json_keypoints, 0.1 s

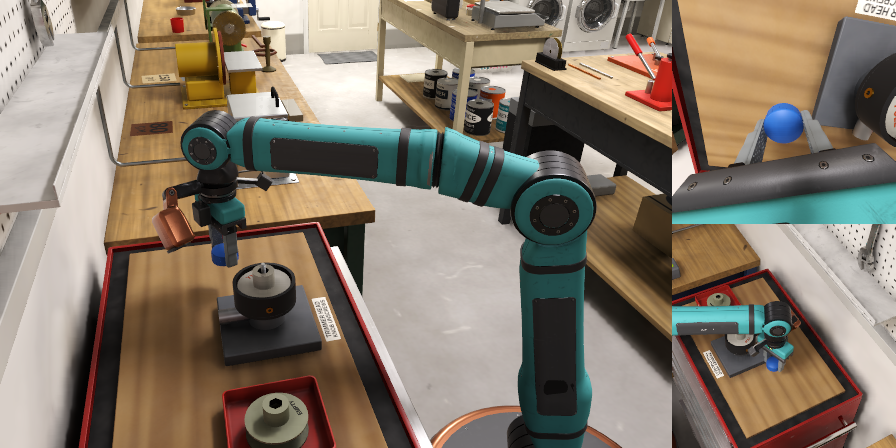R 506 -471 89, 0 0 -100, 0 100 0, 47. Camera 865 381 687, -50 -70 -51, -81 58 1
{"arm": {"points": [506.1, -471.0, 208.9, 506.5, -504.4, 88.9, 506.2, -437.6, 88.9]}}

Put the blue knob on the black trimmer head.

{"arm": {"points": [506.2, -435.7, 257.5, 511.9, -463.5, 137.5, 500.8, -407.6, 137.5]}}
